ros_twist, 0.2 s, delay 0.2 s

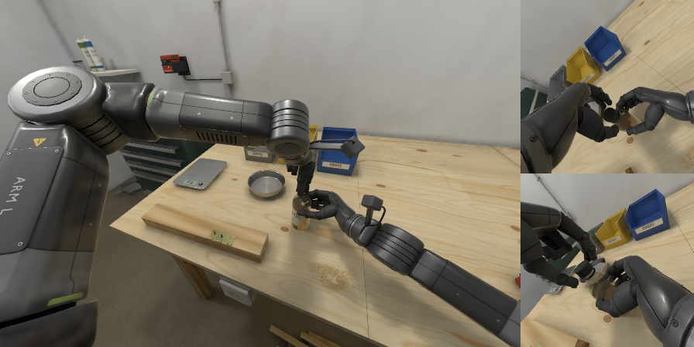R 534 74 91, 2 94 -34, 100 -1 1, 45, tips 15 17 124, 21 77 125, 4 77 125, -12 74 121, -28 83 110. L 534 81 163, 0 0 -100, -100 5 0, 43, tips 15 -18 125, 24 -75 126, 6 -76 125, -10 -40 66, -21 -39 60. Camera 164 35 467, 74 34 -58, 38 -92 -6

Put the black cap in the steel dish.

right_twist: {linear: {x: 0.000, y: 0.004, z: 0.000}, angular: {x: 0.00, y: 0.00, z: 0.00}}
right_gripper: {position: 0.031}
right_thumb: {thumb_x: 0.000, thumb_y: 0.000, thumb_z: 0.000}
right_index: {index_x: 0.000, index_y: 0.000, index_z: 0.000}
right_middle: {middle_x: 0.000, middle_y: 0.000, middle_z: 0.000}
right_ring: {ring_x: 0.000, ring_y: 0.000, ring_z: 0.000}
right_little: {little_x: 0.000, little_y: 0.000, little_z: 0.000}
left_twist: {linear: {x: -0.003, y: 0.006, z: 0.000}, angular: {x: 0.04, y: 0.02, z: 1.42}}
left_gripper: {position: 0.026}
left_thumb: {thumb_x: 0.000, thumb_y: 0.020, thumb_z: 0.005}
left_index: {index_x: 0.000, index_y: 0.000, index_z: 0.000}
left_middle: {middle_x: 0.000, middle_y: -0.005, middle_z: 0.004}
left_ring: {ring_x: -0.005, ring_y: 0.000, ring_z: -0.001}
left_little: {little_x: -0.001, little_y: -0.005, little_z: -0.003}
